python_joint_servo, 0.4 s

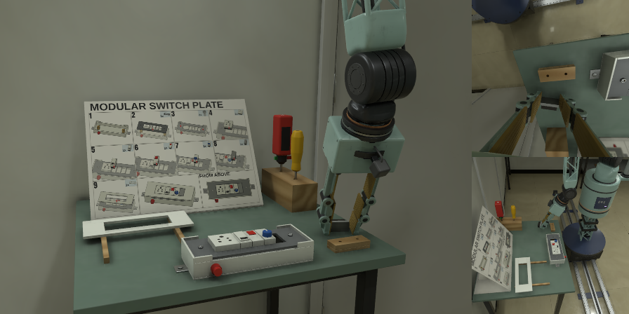R joints 49 50 140 43 -31 15, 315 -511 30, -11 -41 -90, 97 -26 0, 49. Torso joints 152. Camera 812 219 344, -33 -92 -20, -94 33 1
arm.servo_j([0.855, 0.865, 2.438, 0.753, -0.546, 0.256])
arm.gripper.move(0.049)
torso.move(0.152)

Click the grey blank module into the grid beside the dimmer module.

arm.servo_j([0.888, 0.809, 2.410, 0.825, -0.409, 0.202])
arm.gripper.move(0.038)
